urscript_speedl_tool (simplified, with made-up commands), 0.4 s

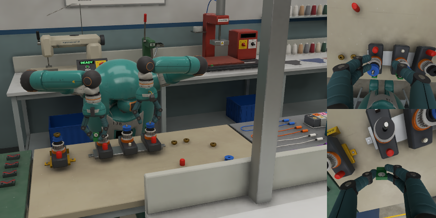R -276 565 1309, 0 100 -1, 100 0 2, 15, tips 0 -17 145, 12 15 146, -12 15 147. L -74 532 1406, 0 100 0, -96 0 -29, 45, tips 0 32 146, 12 -31 146, -12 -31 146. Base. Camera 688, 0 33 95, 100 1 0

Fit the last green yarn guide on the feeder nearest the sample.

right: speedl(in_tool([0.220, -0.003, -0.094, 0.00, 0.00, -0.30]), a=5)
right: rq_move(255)
right: set_thumb([0.000, 0.000, 0.000])
right: set_index([0.000, 0.000, 0.000])
right: set_middle([0.000, 0.000, 0.000])
left: speedl(in_tool([0.114, -0.194, 0.053, 0.00, 0.00, 0.00]), a=5)
left: rq_move(164)
left: set_thumb([0.000, 0.000, 0.000])
left: set_index([0.000, 0.000, 0.000])
left: set_middle([0.000, 0.000, 0.000])
set_base([0.000, 0.000, 0.000])
